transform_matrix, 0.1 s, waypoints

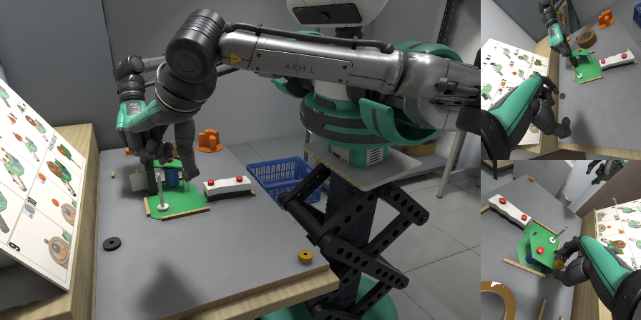R 547 -104 112, -1 -1 -100, 9 100 -1, 18, tips 15 32 124, 24 64 125, 6 65 125, -10 40 61, -21 40 55. L 526 199 213, 1 -1 -100, -35 94 -1, 37, tips 15 -11 113, 15 -83 114, 7 -44 74, -10 -40 66, -21 -39 60. Base. Camera 587 643 440, -33 -84 -43, -93 37 -1
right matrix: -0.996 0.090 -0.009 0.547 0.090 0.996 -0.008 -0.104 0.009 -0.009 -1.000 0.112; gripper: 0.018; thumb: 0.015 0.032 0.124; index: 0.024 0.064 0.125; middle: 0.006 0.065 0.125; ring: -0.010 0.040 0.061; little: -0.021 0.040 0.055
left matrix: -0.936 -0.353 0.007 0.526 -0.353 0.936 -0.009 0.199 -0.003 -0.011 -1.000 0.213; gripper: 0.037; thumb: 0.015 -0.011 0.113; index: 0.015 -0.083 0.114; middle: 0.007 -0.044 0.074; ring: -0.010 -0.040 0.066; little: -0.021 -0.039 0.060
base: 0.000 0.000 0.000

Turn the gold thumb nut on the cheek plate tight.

right matrix: -0.943 0.333 -0.003 0.548 0.333 0.943 0.001 -0.104 0.003 0.000 -1.000 0.112; gripper: 0.003; thumb: 0.017 0.047 0.118; index: 0.023 0.057 0.123; middle: 0.005 0.055 0.122; ring: -0.010 0.040 0.059; little: -0.021 0.040 0.054
left matrix: -0.938 -0.347 0.011 0.526 -0.347 0.938 -0.005 0.199 -0.009 -0.009 -1.000 0.212; gripper: 0.036; thumb: 0.015 -0.012 0.112; middle: 0.007 -0.044 0.075; ring: -0.010 -0.040 0.065; little: -0.021 -0.039 0.059
